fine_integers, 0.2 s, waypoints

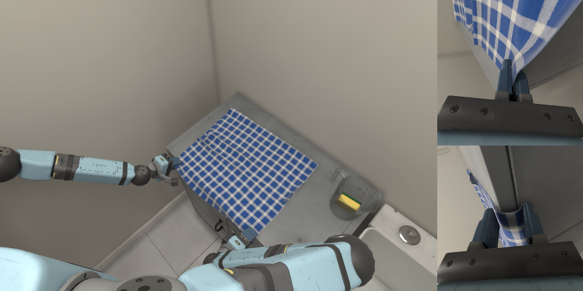R 304 -429 894, 63 -63 -44, -31 32 -90, 38. L 592 -138 908, 60 -60 -53, -37 38 -85, 2. Camera 78 -403 1839, 54 9 -84, 4 -100 -8
30383,-42866,89390,-9025,21925,-13587,3810,59248,-13769,90837,-9409,22753,-12593,202

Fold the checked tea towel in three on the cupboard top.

30459,-42932,88891,-9021,21936,-13584,3810,59273,-13789,90743,-9427,22782,-12586,23
